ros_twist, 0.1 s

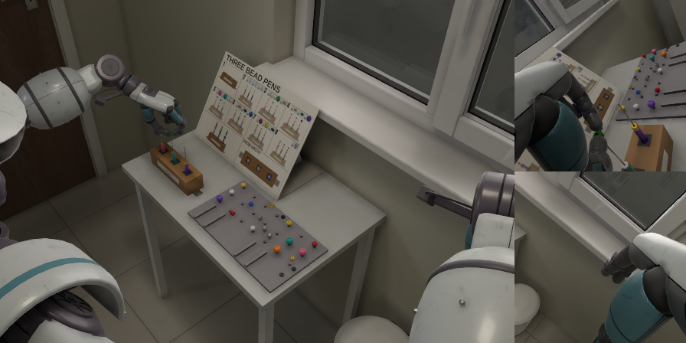R 594 -582 1175, -1 0 -100, 100 0 -1, 119, tips 21 -14 152, 30 130 154, 6 130 155. L 760 321 876, 13 -29 -95, -40 86 -32, 1, tips 24 -42 133, 27 -72 136, 9 -56 80. Base. Camera -16 -640 1823, 57 47 -67, 64 -77 0

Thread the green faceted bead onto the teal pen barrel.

right_twist: {linear: {x: 0.000, y: 0.000, z: 0.000}, angular: {x: 0.00, y: 0.00, z: 0.00}}
right_gripper: {position: 0.119}
right_thumb: {thumb_x: 0.000, thumb_y: 0.000, thumb_z: 0.000}
right_index: {index_x: 0.000, index_y: 0.000, index_z: 0.000}
right_middle: {middle_x: 0.000, middle_y: 0.000, middle_z: 0.000}
left_twist: {linear: {x: 0.000, y: -0.001, z: 0.041}, angular: {x: 0.00, y: 0.00, z: 0.00}}
left_gripper: {position: 0.000}
left_thumb: {thumb_x: 0.000, thumb_y: 0.000, thumb_z: 0.000}
left_index: {index_x: 0.000, index_y: 0.000, index_z: 0.000}
left_middle: {middle_x: 0.000, middle_y: 0.000, middle_z: 0.000}
cmd_vel: {linear: {x: 0.000, y: 0.000}, angular: {z: 0.00}}
